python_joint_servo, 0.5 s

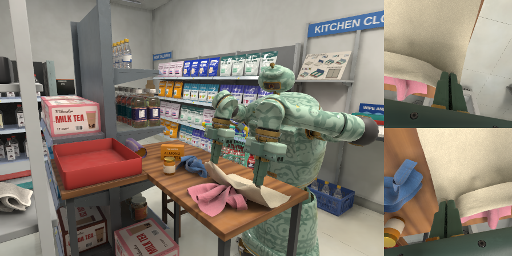R joints 126 -24 -90 24 -124 113 -170, 670 103 92, 19 0 -98, -2 100 -1, 1. L joints 125 45 -89 79 129 -114 72, 674 306 90, 18 0 -98, 0 100 0, 2. Torso joints 106. Base. Camera 1200 712 374, -56 -80 -20, -82 57 2
right.servo_j([2.202, -0.412, -1.578, 0.419, -2.167, 1.965, -2.970])
right.gripper.move(0.001)
left.servo_j([2.181, 0.788, -1.551, 1.383, 2.251, -1.995, 1.260])
left.gripper.move(0.002)
torso.move(0.106)
base.move(0.000, 0.000, 0.000)

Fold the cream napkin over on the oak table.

right.servo_j([2.208, -0.297, -1.562, 0.695, -2.164, 1.978, -2.825])
right.gripper.move(0.000)
left.servo_j([2.207, 0.849, -1.570, 1.504, 2.287, -2.013, 1.338])
left.gripper.move(0.004)
